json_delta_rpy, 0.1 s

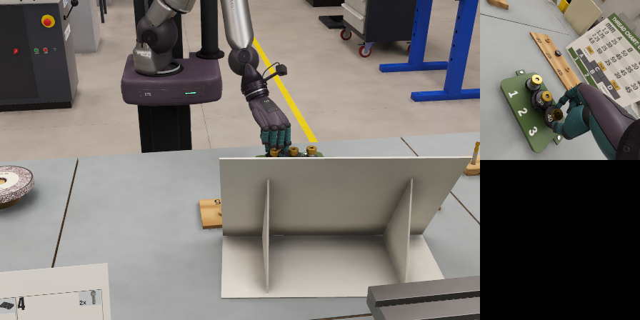R 404 293 60, 0 0 -100, 85 52 0, 16, tips 12 24 125, 19 67 126, 7 45 69, -10 42 62, -21 41 55. Base. Camera 1657 86 699, -88 8 -47, 9 100 0

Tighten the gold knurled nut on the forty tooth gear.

{"arm": {"grip": 0.08, "thumb": {"thumb_x": -1.8, "thumb_y": 2.5, "thumb_z": 0.1}, "index": {"index_x": 2.6, "index_y": -2.1, "index_z": 0.1}}}
